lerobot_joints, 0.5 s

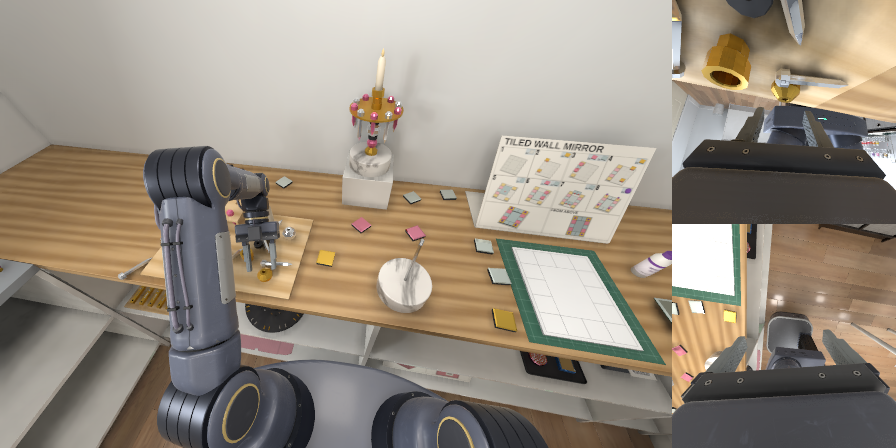R joints -3 -32 -27 88 -35 110 41, 118 -484 1192, 0 0 -100, -98 -21 0, 110. L joints -5 46 -25 84 0 95 3, 376 268 910, -70 -18 -69, 25 -97 0, 56. Torso joints 493. Base. Head 8 49. Camera 49 10 1504, 65 9 -75, 14 -99 0
{"right_j1.pos": -3.0, "right_j2.pos": -32.0, "right_j3.pos": -26.7, "right_j4.pos": 87.6, "right_j5.pos": -34.9, "right_j6.pos": 109.8, "right_j7.pos": 41.3, "right_grip.pos": 100, "left_j1.pos": -4.6, "left_j2.pos": 45.9, "left_j3.pos": -25.0, "left_j4.pos": 83.9, "left_j5.pos": 0.0, "left_j6.pos": 94.5, "left_j7.pos": 2.6, "left_grip.pos": 51, "t1.pos": 493.3, "forward.pos": 0.0, "left.pos": 0.0, "turn_left.pos": 0.0, "pan.pos": 8.1, "tilt.pos": 49.0}

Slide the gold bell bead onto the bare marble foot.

{"right_j1.pos": -3.0, "right_j2.pos": -32.0, "right_j3.pos": -26.7, "right_j4.pos": 87.6, "right_j5.pos": -34.9, "right_j6.pos": 109.8, "right_j7.pos": 41.3, "right_grip.pos": 100, "left_j1.pos": -1.3, "left_j2.pos": 48.9, "left_j3.pos": -25.2, "left_j4.pos": 84.3, "left_j5.pos": 3.8, "left_j6.pos": 90.1, "left_j7.pos": 4.5, "left_grip.pos": 51, "t1.pos": 493.4, "forward.pos": 0.1, "left.pos": 0.0, "turn_left.pos": 0.0, "pan.pos": 8.1, "tilt.pos": 49.0}
